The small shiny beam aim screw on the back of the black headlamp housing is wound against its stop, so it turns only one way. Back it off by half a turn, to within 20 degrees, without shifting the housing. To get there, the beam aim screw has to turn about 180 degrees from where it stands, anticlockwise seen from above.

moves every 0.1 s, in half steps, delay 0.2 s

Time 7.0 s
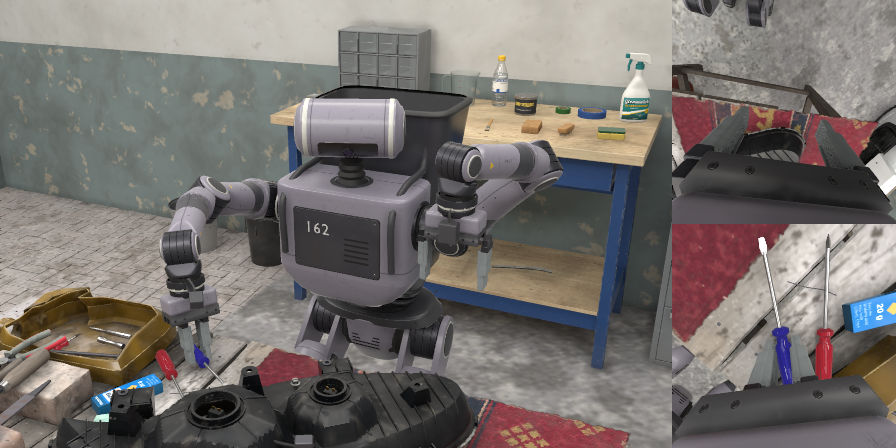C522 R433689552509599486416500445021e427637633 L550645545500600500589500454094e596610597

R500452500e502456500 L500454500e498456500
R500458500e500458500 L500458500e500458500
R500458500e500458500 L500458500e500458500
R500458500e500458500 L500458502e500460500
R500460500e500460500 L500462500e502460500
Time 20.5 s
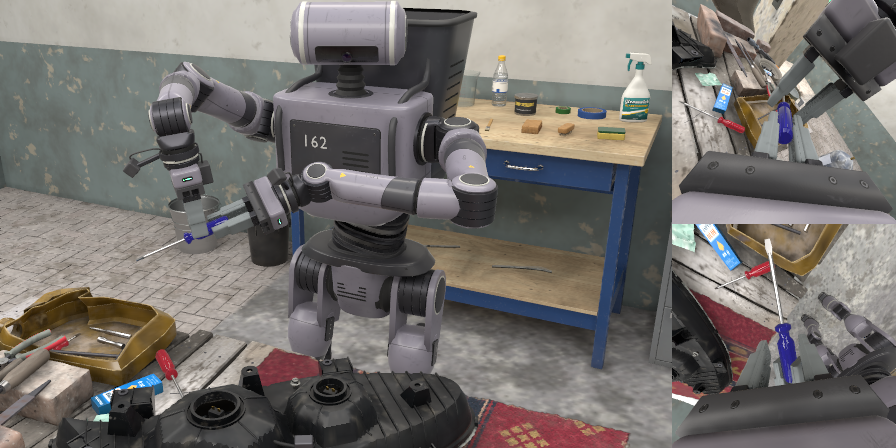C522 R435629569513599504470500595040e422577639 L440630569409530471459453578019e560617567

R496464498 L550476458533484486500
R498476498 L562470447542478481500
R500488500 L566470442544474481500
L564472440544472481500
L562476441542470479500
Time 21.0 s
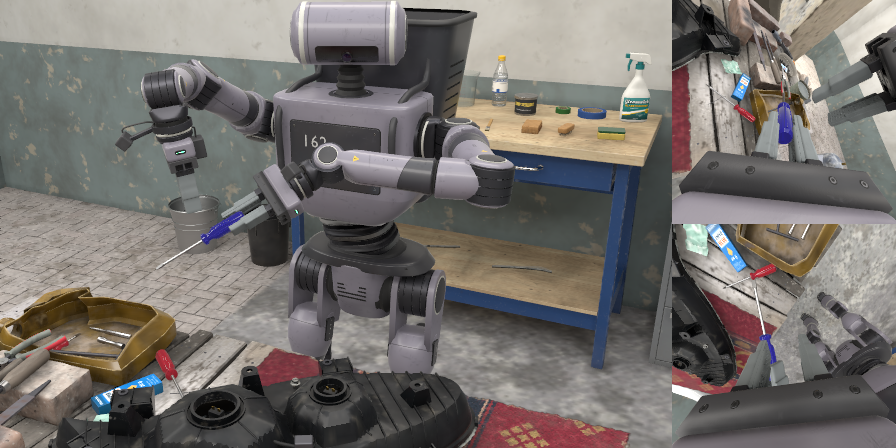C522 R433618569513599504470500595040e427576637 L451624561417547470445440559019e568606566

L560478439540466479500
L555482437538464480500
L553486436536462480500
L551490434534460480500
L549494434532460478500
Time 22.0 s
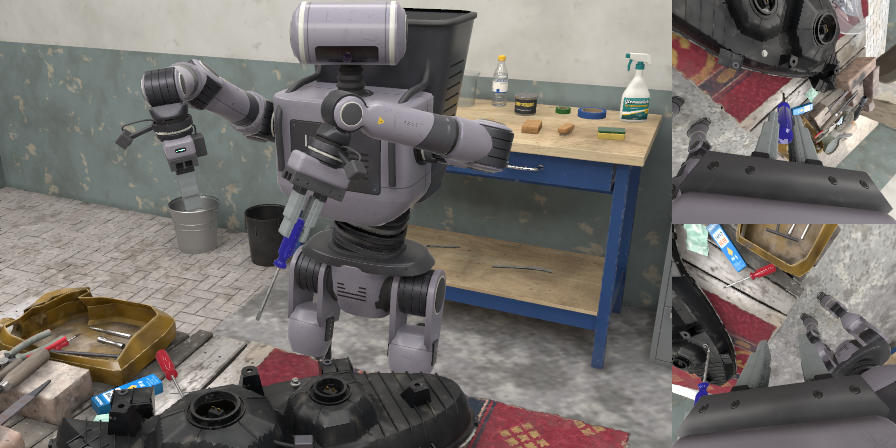C522 R433618569513599504470500595040e427576637 L482617526463590477417457463019e563591569

L509540451510468483500
L498536466506476485500
L492528479503484490500
L493514489500492496500
L498504496
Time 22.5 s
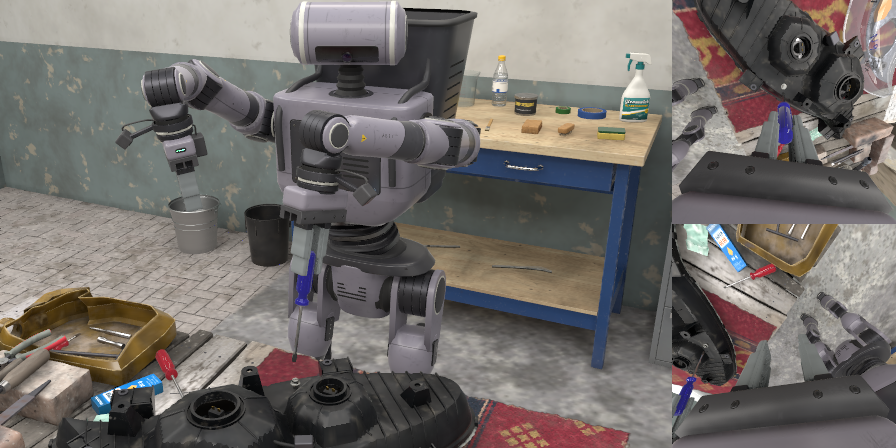C522 R433618569513599504470500595040e427576637 L487626511488598483431479431019e537592574

hold
hold
hold
hold
hold
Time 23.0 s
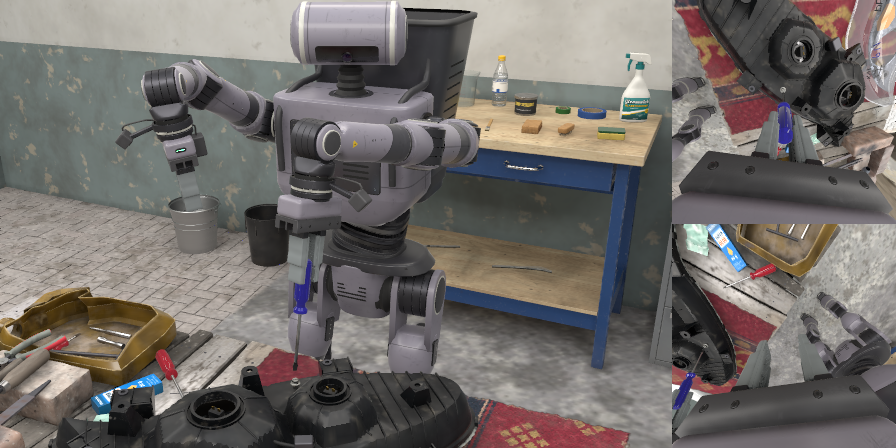C522 R433618569513599504470500595040e427576637 L486627510489598482432480429019e536592574

L500500498
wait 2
L500500500
hold
L500502500
L502508498
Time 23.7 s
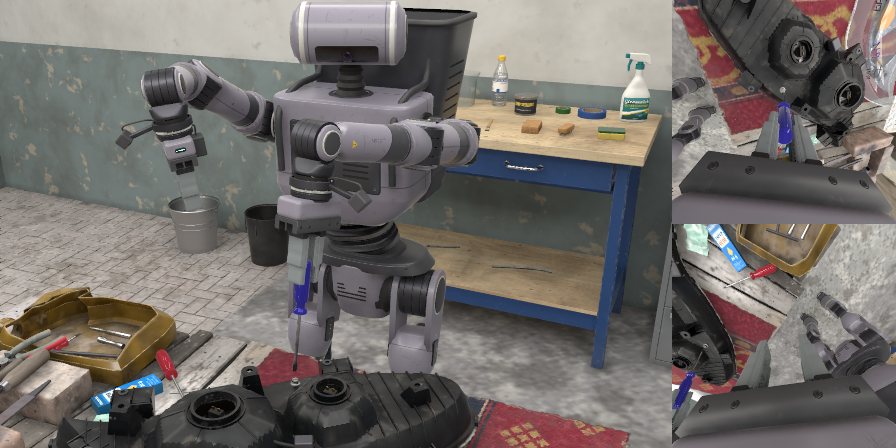C522 R433618569513599504470500595040e427576637 L486627510489598482432480429019e535592574

L502510498
L502510498
L500508498
L500506500
hold
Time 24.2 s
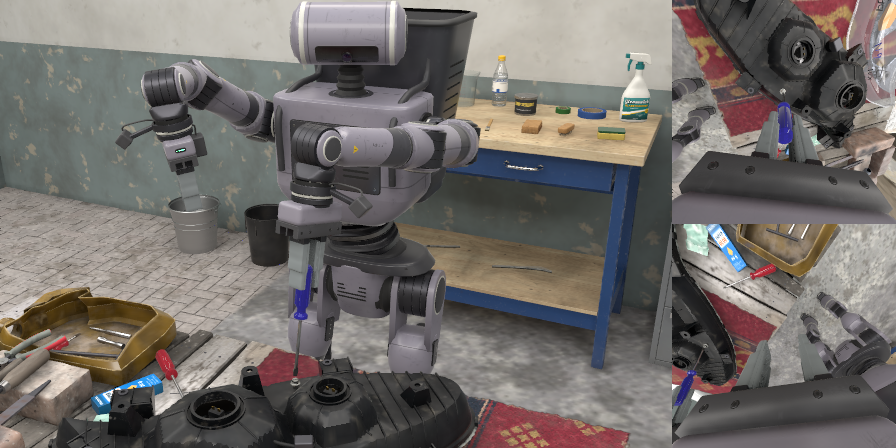C522 R433618569513599504470500595040e427576637 L486630510489598482432480429019e536593574

hold
L500500500
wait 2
L500502500
hold
L500504500
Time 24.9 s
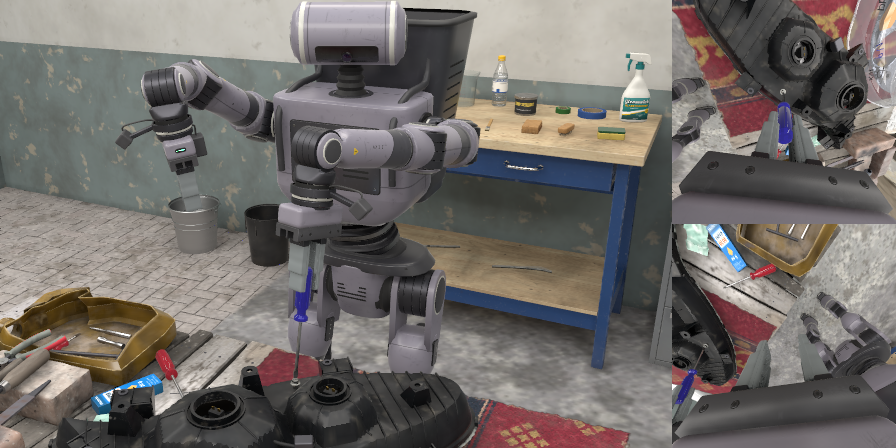C522 R433618569513599504470500595040e427576637 L486630510489598482432480429019e537594574

L500504500
L500504500
hold
L500502500
L500502500
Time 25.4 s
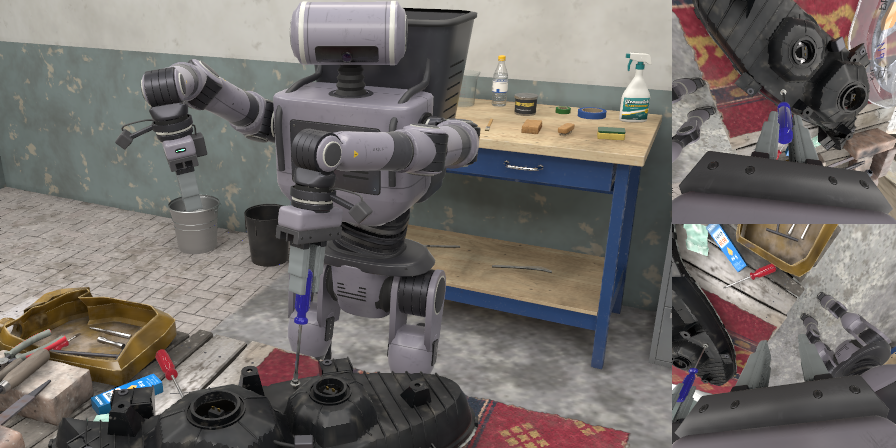C522 R433618569513599504470500595040e427576637 L486631510489598482432480429019e537594573

L500504500
hold
L500500500
hold
hold
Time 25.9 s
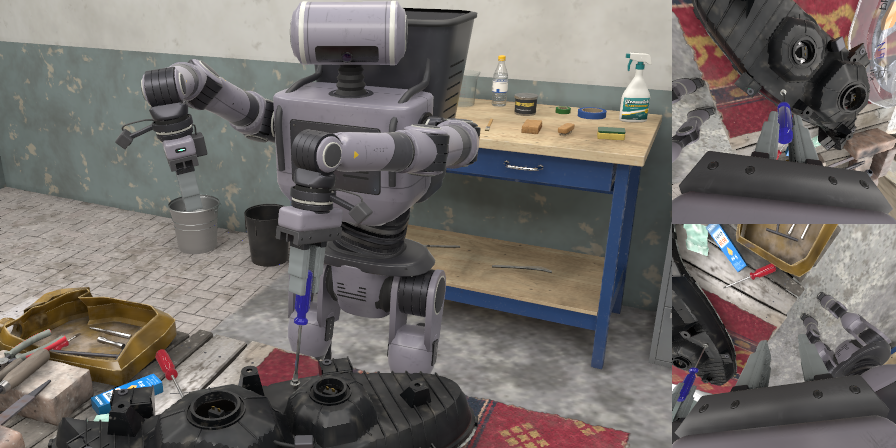C522 R433618569513599504470500595040e427576637 L486632510489598482432479429019e538594573

hold
hold
hold
hold
hold
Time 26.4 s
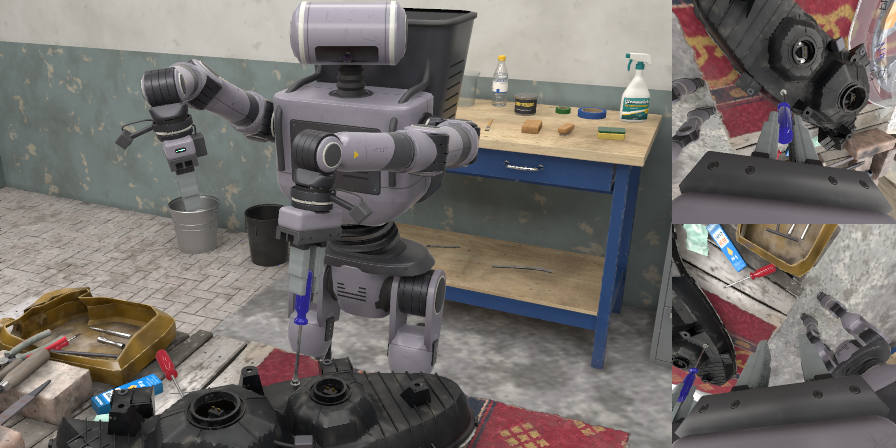C522 R433618569513599504470500595040e427576637 L486632510489598482432480429019e538594573

hold
L500500500502482502500
L500500500505462506500
L500502500507442511500
L502502498508426513500
L502500498510420515500
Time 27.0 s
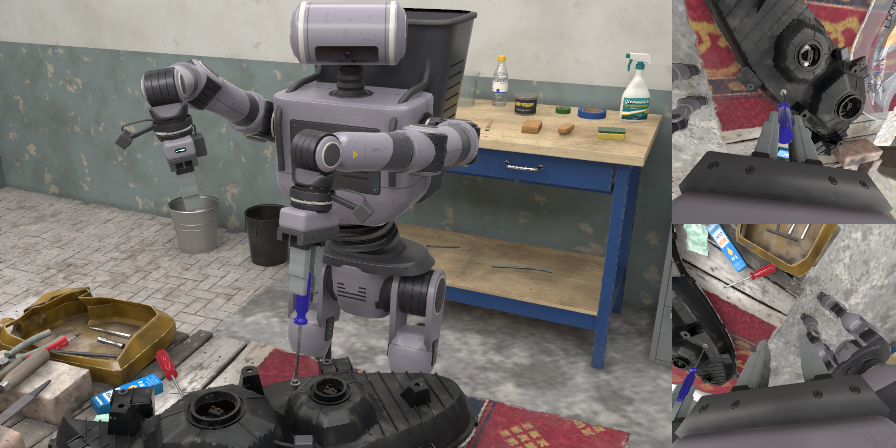C522 R433618569513599504470500595040e427576637 L486632510489598482448479417019e537594573

L502500498510416515500
L500502500510416515500
L500502500510416515500
L502502498510416515500
L502502498510416515500e504494500
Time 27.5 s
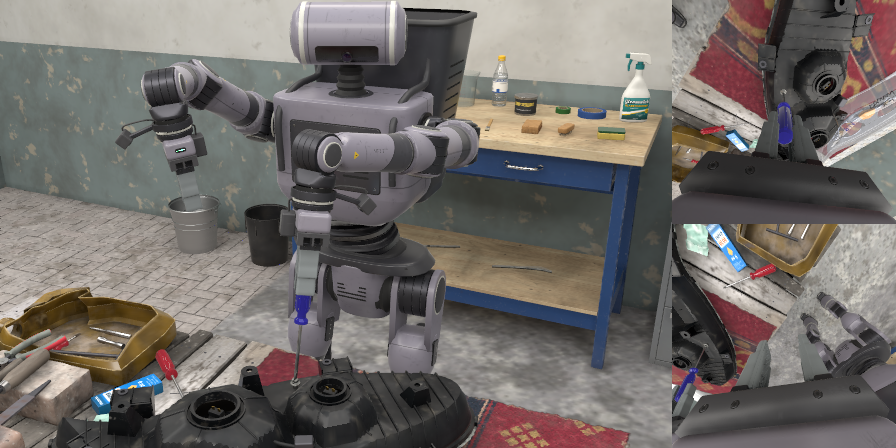C522 R433618569513599504470500595040e427576637 L486632510489598483523485404019e537595573

L500500500510416515500
L500500502510416515500
L500500500510418515500
L502500500512416517500
L502500500510416517500
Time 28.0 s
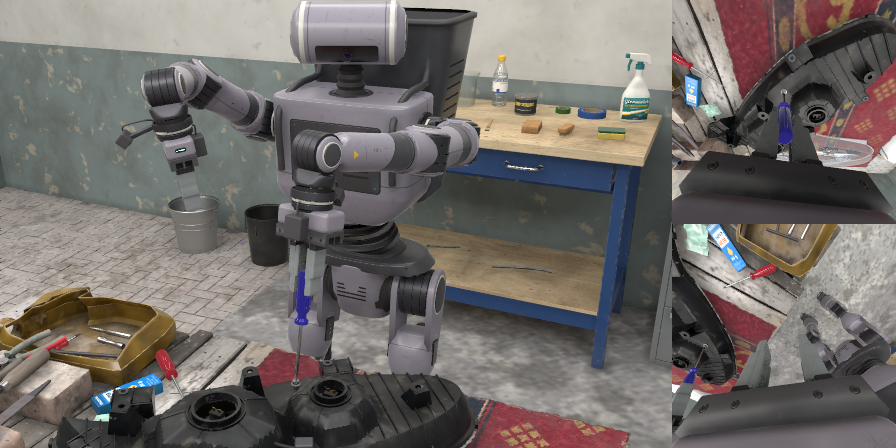C522 R433618569513599504470500595040e427576637 L486632510490598482585499448019e538594573

L500500502510418515500
L502502500510416515500
L500502500512416515500
L502500500510416515500e500494502
L500500502510418515500
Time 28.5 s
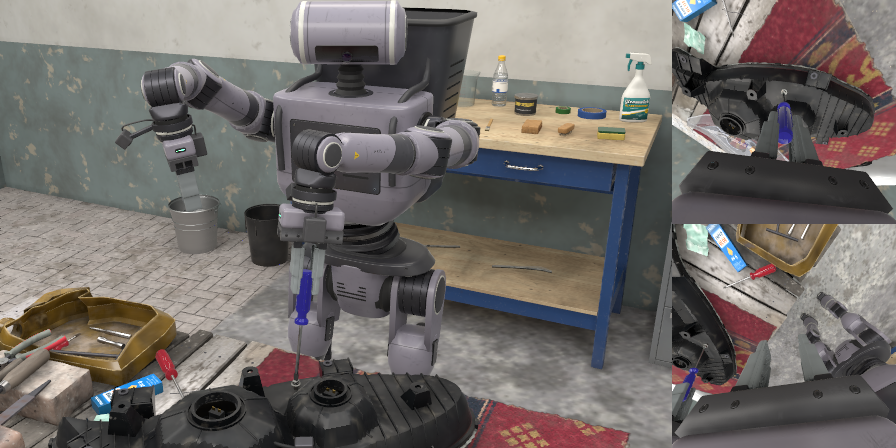C522 R433618569513599504470500595040e427576637 L486632510489598483593516532019e538595573

L502502502510428513500
L500502500507442509500
L500502500507458507500
L500502502504472504500
L500502502502484502500
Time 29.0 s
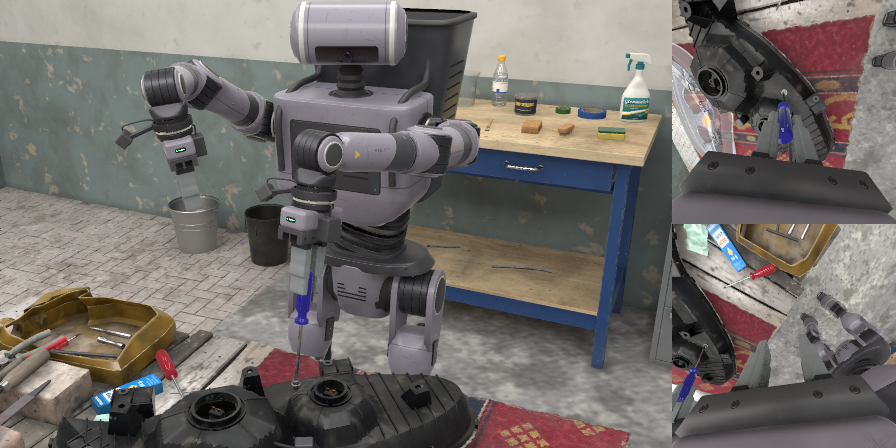C522 R433618569513599504470500595040e427576637 L486632510489598482559521578019e539595572

hold
hold
hold
L500502500500514496500
L500500500497526494500
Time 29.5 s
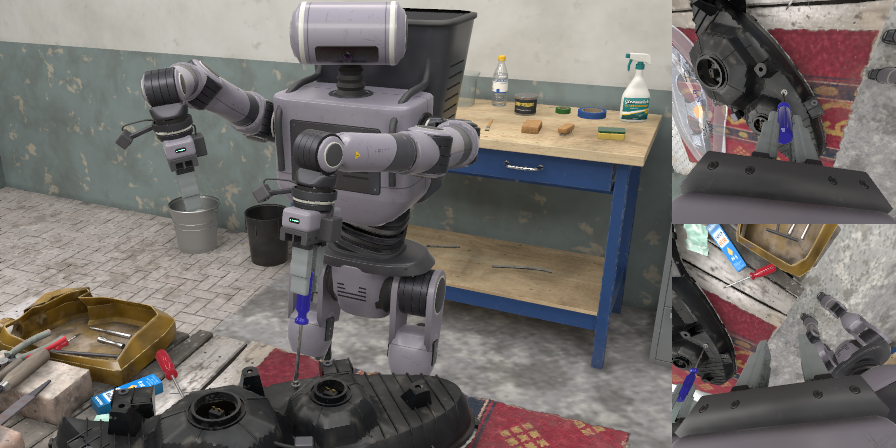C522 R433618569513599504470500595040e427576637 L486632510489598482551521583019e539595572

L502500500497520494500
L502498500
L502494502
L502488504500502500500
L505480508498518500500
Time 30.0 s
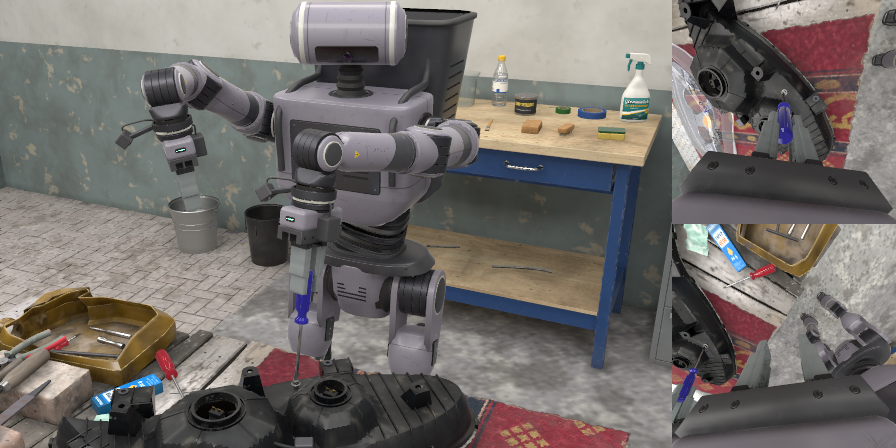C522 R433618569513599504470500595040e427576637 L486631510489598482563521575019e538595573

L507472511494538501500
L502466522488560501500e563486487
L498462532482576502500e571486486
L490466537478580502500e565496491
L482472540476580503500e549502492
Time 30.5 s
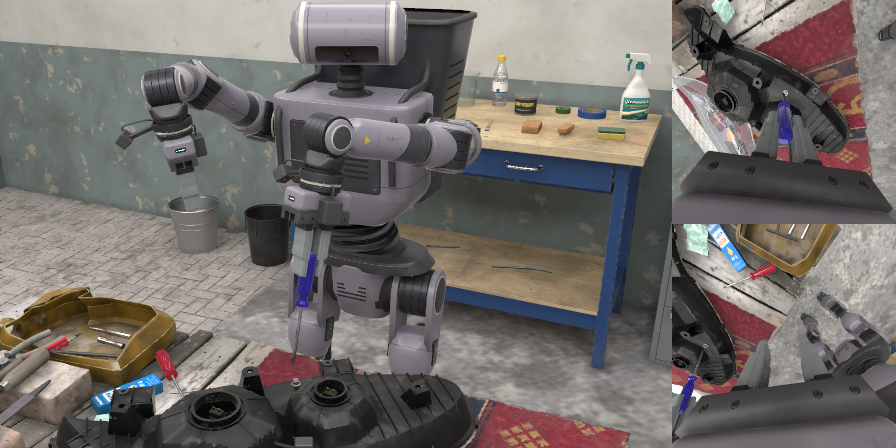C522 R433618569513599504470500595040e427576637 L487623515480596480588526539019e551592570

L478480541474580499500e538500496
L476482541470580499500
L476486541468580500500
L474492541464578498500
L472494541459578497500
